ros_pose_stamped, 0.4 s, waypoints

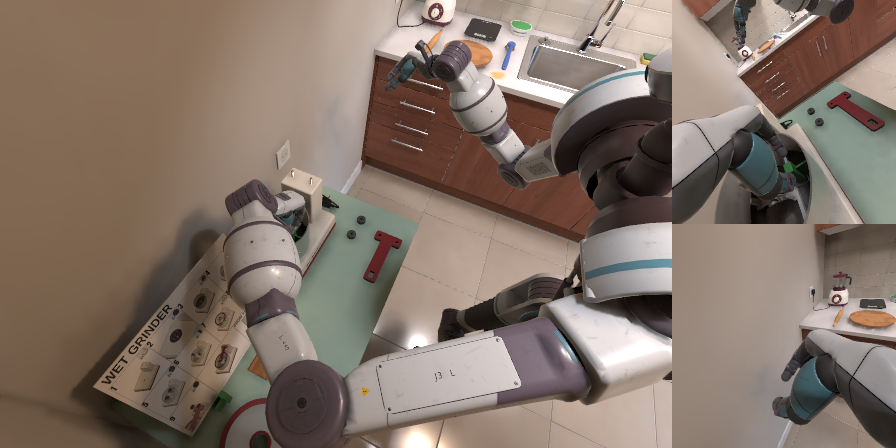R 547 -587 370, 64 10 -77, 17 -99 1, 17, tips 21 32 153, 23 84 155, 8 55 93. L 666 -2 208, 0 0 -100, 15 99 0, 16, tips 21 -32 153, 23 -84 155, 9 -54 92. Base. Camera 384 512 1030, 16 -56 -81, -94 -34 4
right_pose: {position: {x: 0.5473, y: -0.5867, z: 0.3702}, orientation: {x: -0.936, y: -0.080, z: -0.342, w: 0.025}}
right_gripper: {position: 0.0171}
right_thumb: {thumb_x: 0.0211, thumb_y: 0.0320, thumb_z: 0.1528}
right_index: {index_x: 0.0228, index_y: 0.0842, index_z: 0.1549}
right_middle: {middle_x: 0.0081, middle_y: 0.0549, middle_z: 0.0926}
left_pose: {position: {x: 0.6655, y: -0.0022, z: 0.2082}, orientation: {x: 0.074, y: 0.997, z: 0.000, w: 0.002}}
left_gripper: {position: 0.0163}
left_thumb: {thumb_x: 0.0213, thumb_y: -0.0322, thumb_z: 0.1529}
left_index: {index_x: 0.0232, index_y: -0.0835, index_z: 0.1549}
left_middle: {middle_x: 0.0089, middle_y: -0.0543, middle_z: 0.0924}
base: {forward: 0.0000, left: 0.0000, turn_left: 0.000}

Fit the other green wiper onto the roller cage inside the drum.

right_pose: {position: {x: 0.5472, y: -0.5867, z: 0.3696}, orientation: {x: -0.936, y: -0.080, z: -0.341, w: 0.026}}
right_gripper: {position: 0.0170}
right_thumb: {thumb_x: 0.0212, thumb_y: 0.0318, thumb_z: 0.1529}
right_index: {index_x: 0.0221, index_y: 0.0847, index_z: 0.1549}
right_middle: {middle_x: 0.0080, middle_y: 0.0551, middle_z: 0.0921}
left_pose: {position: {x: 0.6652, y: -0.0025, z: 0.2259}, orientation: {x: 0.074, y: 0.997, z: 0.000, w: 0.001}}
left_thumb: {thumb_x: 0.0215, thumb_y: -0.0319, thumb_z: 0.1530}
left_index: {index_x: 0.0232, index_y: -0.0832, index_z: 0.1548}
left_middle: {middle_x: 0.0088, middle_y: -0.0544, middle_z: 0.0922}
base: {forward: -0.0001, left: 0.0001, turn_left: 0.000}
